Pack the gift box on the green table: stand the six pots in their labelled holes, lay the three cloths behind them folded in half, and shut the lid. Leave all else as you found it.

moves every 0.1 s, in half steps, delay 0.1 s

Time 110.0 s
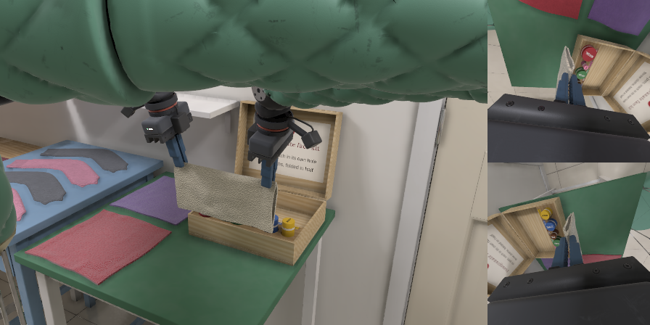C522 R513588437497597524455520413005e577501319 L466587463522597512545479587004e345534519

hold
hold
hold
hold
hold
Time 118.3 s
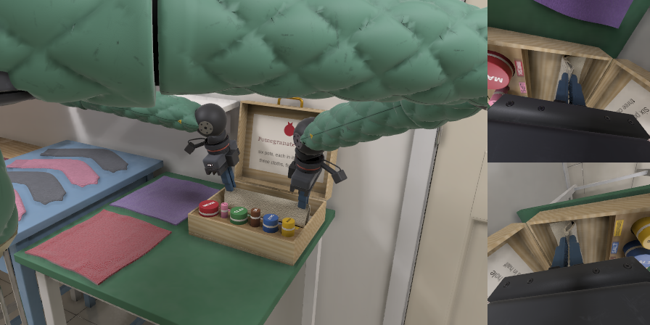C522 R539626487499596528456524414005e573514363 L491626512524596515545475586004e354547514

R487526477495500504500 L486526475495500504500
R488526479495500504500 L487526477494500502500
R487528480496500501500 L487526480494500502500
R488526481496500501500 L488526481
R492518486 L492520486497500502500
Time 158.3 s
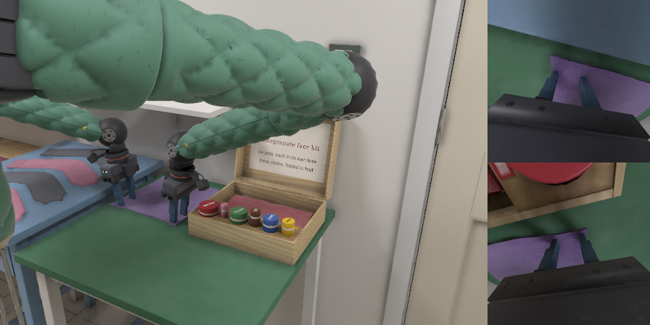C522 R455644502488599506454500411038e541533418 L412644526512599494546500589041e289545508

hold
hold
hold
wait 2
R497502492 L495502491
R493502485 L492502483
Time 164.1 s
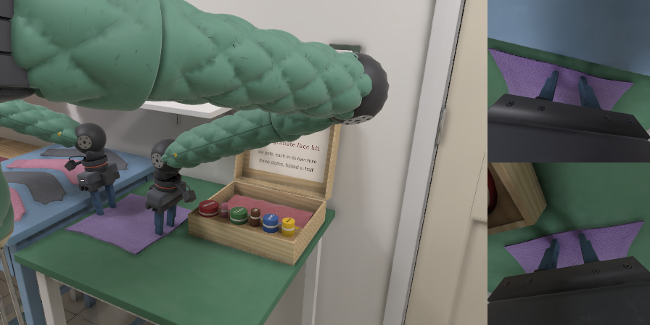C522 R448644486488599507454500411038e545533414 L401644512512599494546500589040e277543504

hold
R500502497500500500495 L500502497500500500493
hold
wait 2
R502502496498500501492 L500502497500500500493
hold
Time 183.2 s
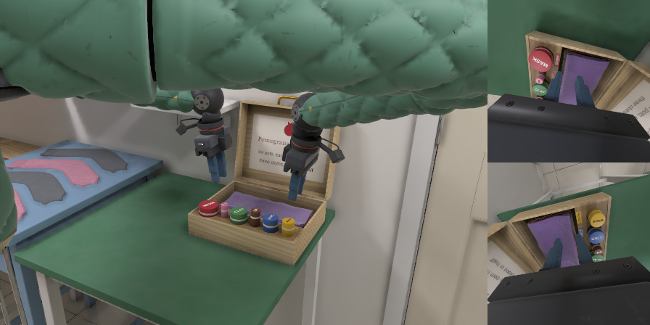C522 R532612475489599509454503411026e575511357 L484612500513599497546496589026e352543516

hold
R498494497
hold
hold
R506492488500500500503e500512500 L500484497505500496500
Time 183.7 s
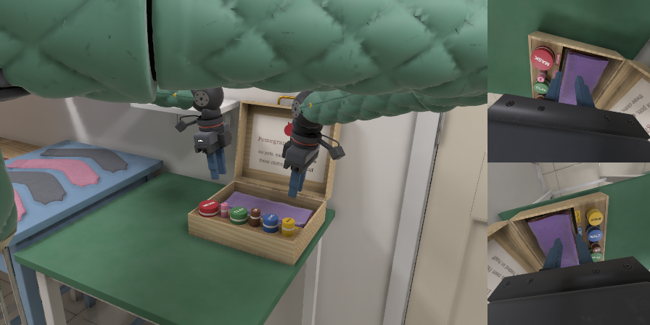C522 R532610475489599509454503411026e575510356 L484610500513599497546496589026e351542516

R516486472498500501508 L505470496510500497500
R527480454 L511454494516500495500
R534472443497500500504 L518440494522500493500
R536474436 L515442493525498493500
R536474439498500501505 L515440496525498493500
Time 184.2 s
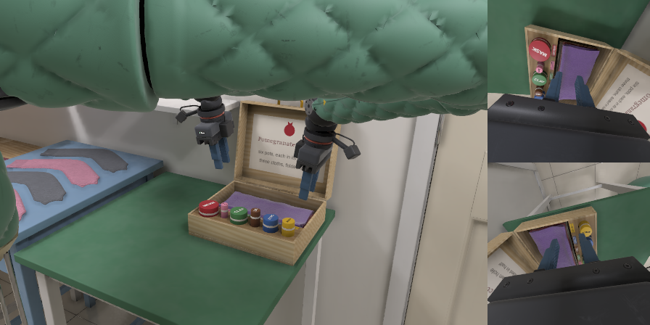C522 R539606464489599508454502411038e576510346 L487600499518598511545482587026e353538518

R536476439498500501500 L515440496524500492500
R536476439496500501506e502492450 L518438496525500490497
R531474438e500492452 L524442504527498492500
R521476438500500500506e499492450 L535442513527496492500
R516476436500500500500e497496444 L543442520528496491500
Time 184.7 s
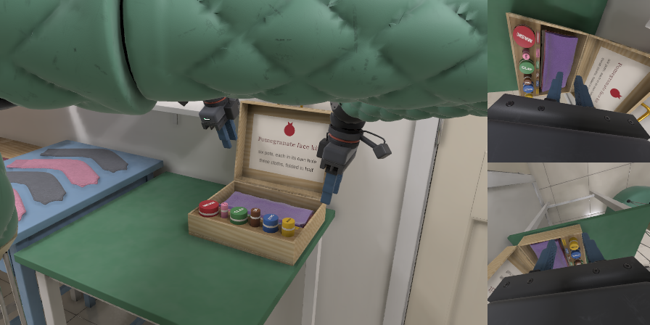C522 R548601449488599506454500411049e577507327 L492587499524592531542461582023e358528519

R513474439500500500506 L542440521530496489500
R515476438 L542440521530496489500
R513476439499498498506 L542442521528496491496
R513474442 L542442521528496491500
R513474439498500501506 L543440522530496489500
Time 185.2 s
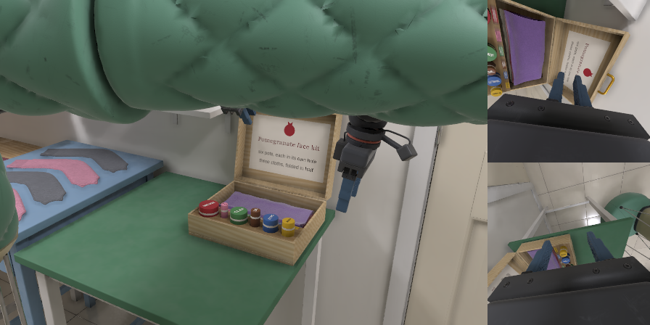C522 R553595431488599506455500411067e575506308 L506570505530576557534435568019e369519518

R513476439 L543440520531496491500
R513478439500500500505 L540442519528496491500
R511478443 L541454526525498490500
R510480451500500500504 L540470535522498493500
R509484463 L538492549517498492500
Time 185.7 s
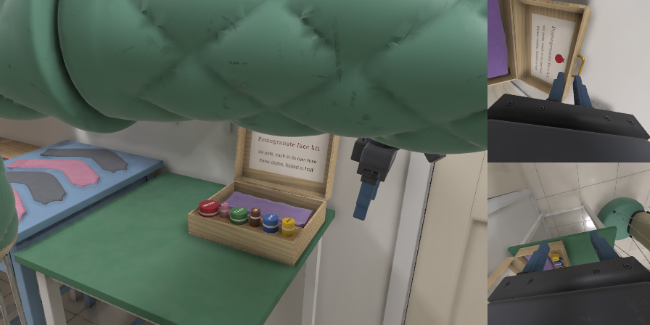C522 R557589415487599507455500411082e571507289 L518557512534556575526417550019e380510515

R507488469499500498504 L539510556511500494500
R505490471 L538520562509500495500e535500486
R505490474 L537518557509500495500e542478482
R504490479 L525508539506502495500e535480486
R502492486 L514502522e523496490
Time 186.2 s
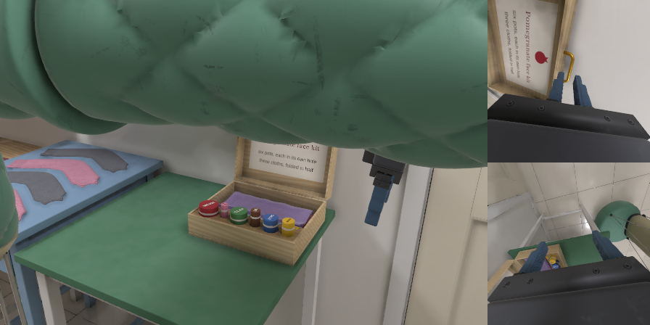C522 R560587408488599506454500411086e567507280 L528560526535547581522412542019e388508512

L502502509502500499500e517516492
Le515514493
R497496500e505502514
hold
hold
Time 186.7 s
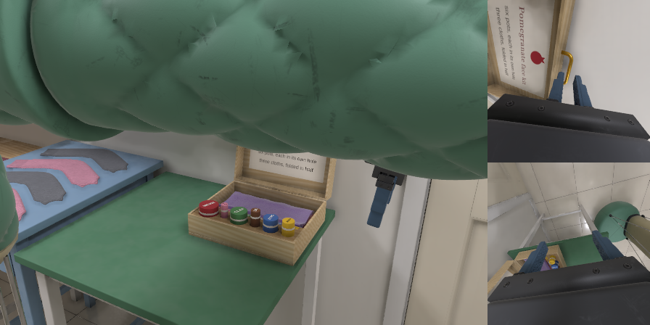C522 R560586406488599506454500411086e567508278 L531560529536545581521411540019e389507511

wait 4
L496496498
hold
hold
L500498503
L501502507
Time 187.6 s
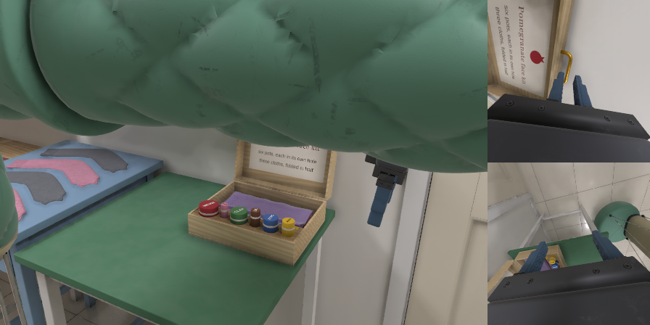C522 R560586406488599506454500411086e567507278 L531560529536545581521411540019e389506511

L503506513
L505508516
L505506516
L505506519
L505506519
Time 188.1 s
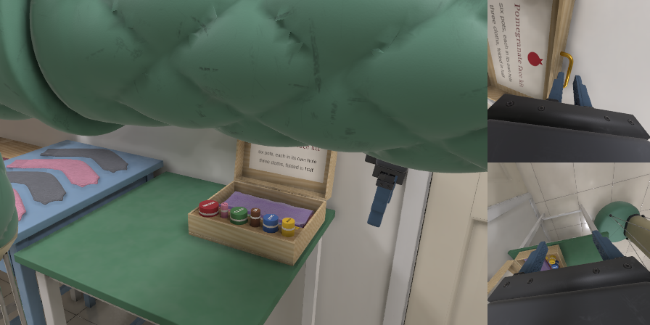C522 R560586406488599506454500411086e567507278 L532563532536546581521411540019e390508511

L505506516
L501504512
L499502506
L500498503
hold
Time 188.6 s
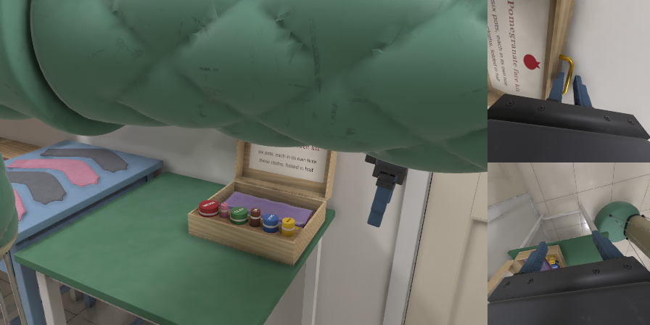C522 R560586406488599506454500411086e567507278 L534565537536545581521411540019e391509510

hold
hold
L494496499500500500495
hold
L497496500500500500495
L499496498499500498495
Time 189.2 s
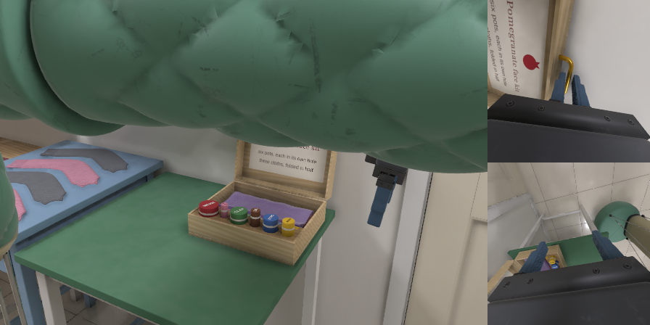C522 R560586406488599506454500411086e567507278 L534565537536546581521411540014e391509510

hold
L497494500502500499497
hold
hold
hold
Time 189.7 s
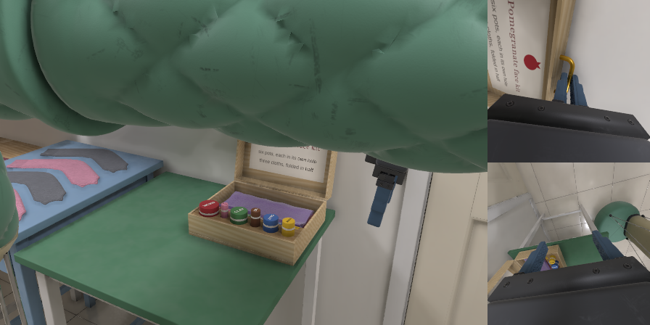C522 R560586406488599506454500411086e567507278 L534565537536546581522411540008e392509510

hold
L491490489
L486488478499500498500
L480488468
L476488460497498500500
L474488454
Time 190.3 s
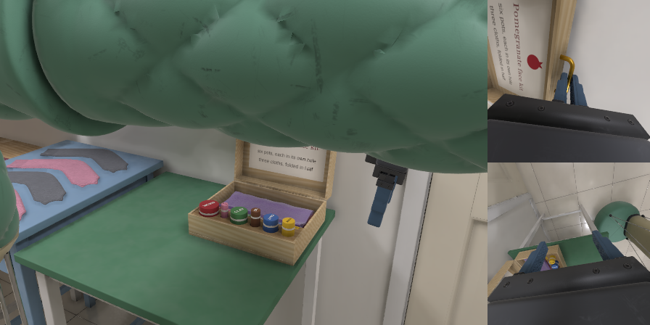C522 R560586406488599506454500411086e567507278 L532564533536546581522411540008e390508511

L474490454
L474492454497500500500
L474494454
L474498454
L474498454496500498500
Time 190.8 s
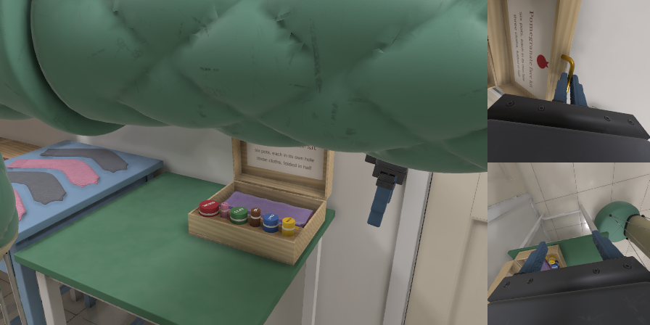C522 R560586406488599506454500411086e567507278 L525563520535548580523412542008e388507512

L474500454
L476502456497500500500
L474504454
L474506454497500500500
L474510454
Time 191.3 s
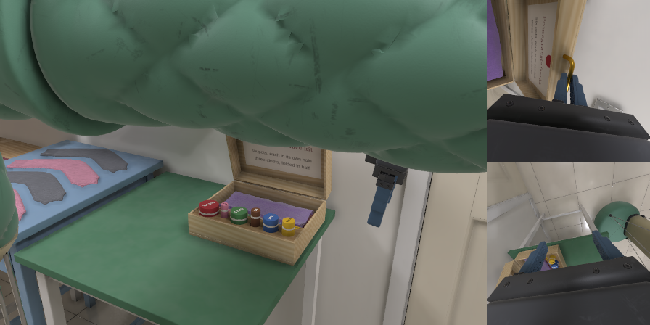C522 R560586406488599506454500411086e567507278 L519565508535549580523413544008e386508513

L476512456497500500500
L477514457e509514495
Re505500514 L477516457497500500500e518492494
Re505506514 L477518457e521476491
L478520459496500501500e519486492
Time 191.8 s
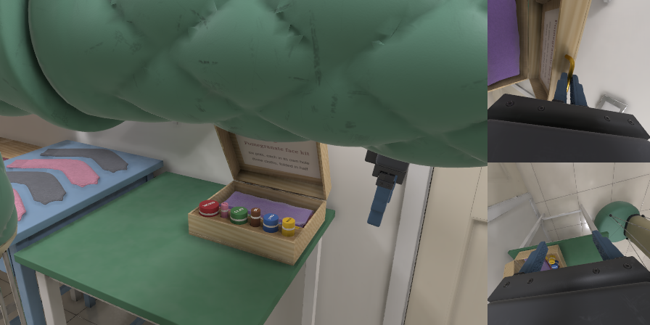C522 R560586406488599506454500411086e567506278 L514568498535551579524414545008e386508512

L484514472e515504493
L489506483e508512497
L494502492
hold
hold
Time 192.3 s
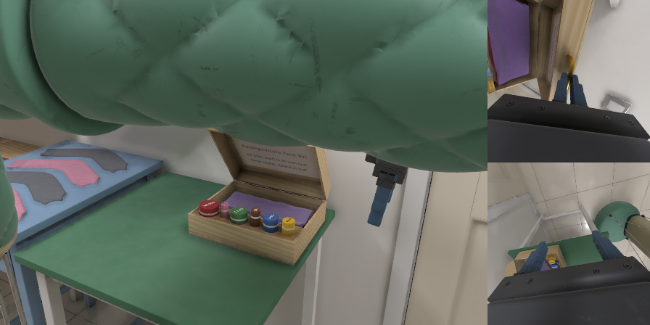C522 R560586406488599506454500411086e567507279 L510572491534552578524415546008e388506512

hold
L494502492
L489510483
L484518472497500500500e521494491
L480524465e525482490
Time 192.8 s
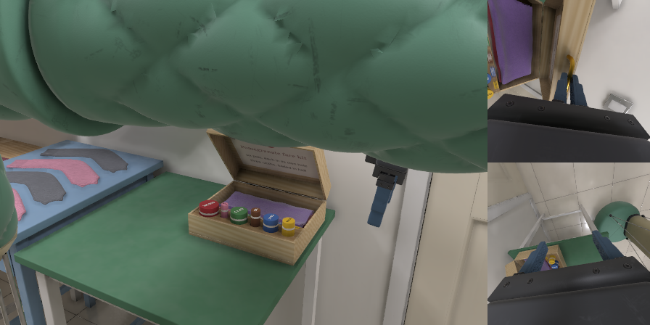C522 R560586406488599506454500411086e567507278 L509574488534552578524415547008e388507512

L480528465498500501500e525494490
L480528465498500501500
L480530465497500500500
L481532466497500500500e524504489
L481534466e532488485
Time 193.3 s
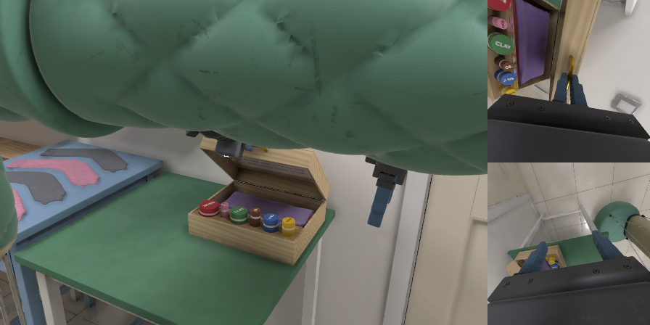C522 R560586406488599506454500411086e567507279 L504582479534554577525416548008e392506510

L484534469498500501500e529498488
L482538471497500502500
L484538472
L484540472497500502500
L485540474
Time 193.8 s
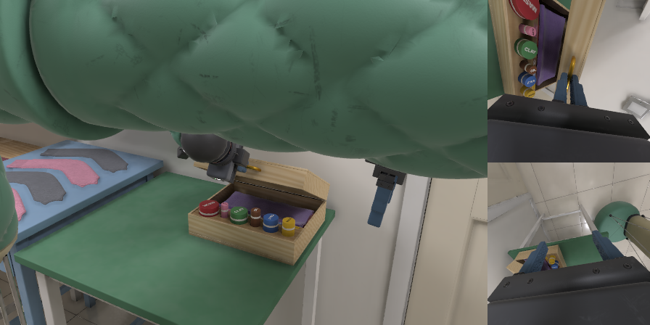C522 R560586406488599506454500411086e567507278 L500593472533556576526417549008e397507507

L486540475498500501500
L486540478498500501500
L487542480497502502500
L487544480
L489544483498500501500
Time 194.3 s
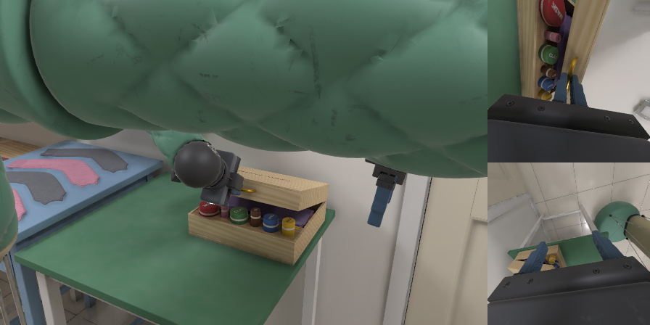C522 R560586406488599506454500411086e567507278 L497605466533558575527418551008e400516506

L489546483
L491546485498500501500
L491542489497500502500
L494528492
L495518494
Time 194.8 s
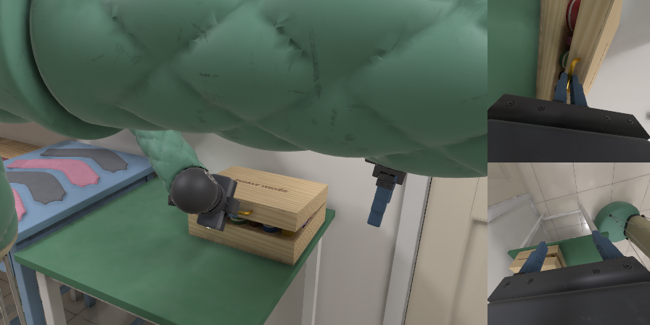C522 R560586406488599506454500411086e567507278 L495618462533559574527420553008e401526504

L495512496
L495510496
L495508496
L495508496
L495508496
